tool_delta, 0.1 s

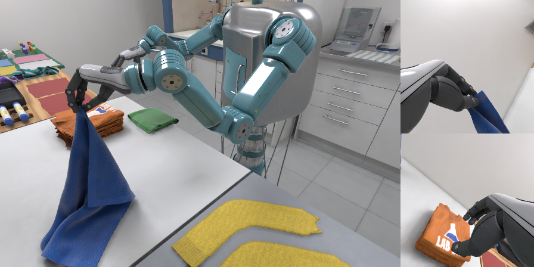R -316 322 948, -30 93 -22, -75 -37 -54, 50, tips 15 14 124, 21 79 125, 4 79 125. L -270 223 466, -66 75 -6, 74 67 6, 0, tips 16 -36 126, 22 -50 126, 3 -47 125. Base. Camera 1364, 0 54 84, 100 0 0

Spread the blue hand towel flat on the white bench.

R500500500500500500500t500501500i500500500m500499500 L524482515500503504500t501484495i498510496m501503498 B496497521
